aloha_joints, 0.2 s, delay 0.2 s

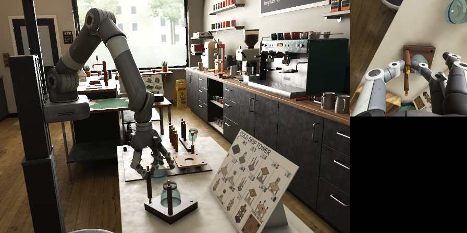R joints 52 46 -12 99 7 43 -112, 342 -491 946, 4 2 -100, 90 44 4, 10, tips 0 -20 175, 30 94 176, 0 14 177, -30 96 176. Torso joints 885. Base. Camera 119 -1527 1427, 30 92 -25, 95 -32 -4
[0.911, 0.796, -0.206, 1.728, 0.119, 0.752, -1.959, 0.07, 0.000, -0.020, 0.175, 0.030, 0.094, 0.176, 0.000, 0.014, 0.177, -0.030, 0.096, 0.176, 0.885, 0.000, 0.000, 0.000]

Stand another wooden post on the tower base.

[0.923, 0.815, -0.195, 1.720, 0.128, 0.744, -1.965, 0.00, 0.000, 0.007, 0.162, 0.030, 0.094, 0.176, 0.000, -0.026, 0.152, -0.030, 0.096, 0.176, 0.885, 0.000, 0.000, 0.000]
